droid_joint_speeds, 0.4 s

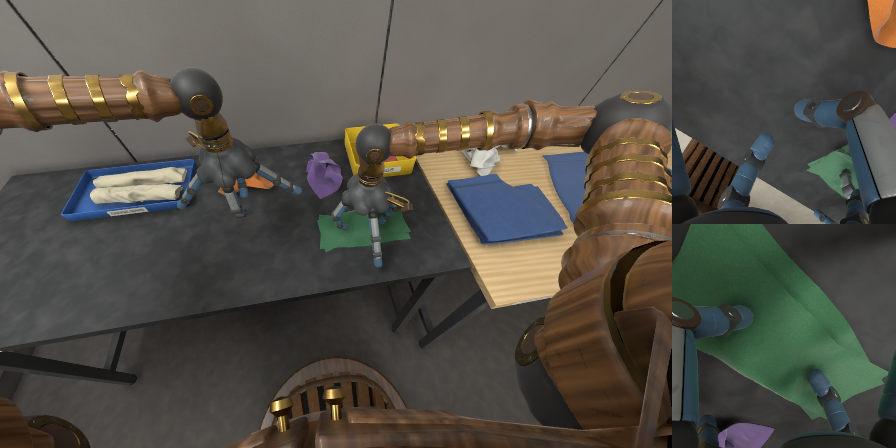R joints 49 91 -103 124 83 -78 -16, 546 -173 17, 0 0 -100, -2 100 0, 93, tips 0 -57 177, 146 0 158, 0 55 177, -145 0 158. L joints 45 103 -96 118 -81 79 72, 589 149 131, 0 0 -100, 100 0 0, 40, tips 0 30 179, 146 0 158, 0 -30 179, -144 0 160. Torso joints 263. Base. Head -10 54. Camera 108 -13 648, 58 -10 -81, -17 -99 0

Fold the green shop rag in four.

[0.00, 0.00, 0.00, 0.00, 0.00, 0.00, 0.00, 0.67, 0.000, 0.057, -0.003, -0.016, 0.000, 0.015, 0.000, -0.079, -0.008, 0.021, 0.000, 0.016, 0.00, 0.00, 0.00, 0.00, 0.00, 0.00, 0.00, 0.80, 0.000, 0.000, 0.000, 0.000, 0.000, 0.000, 0.000, 0.000, 0.000, 0.000, 0.000, 0.000, 0.000, 0.000, 0.000, 0.000, 0.00, 0.00]
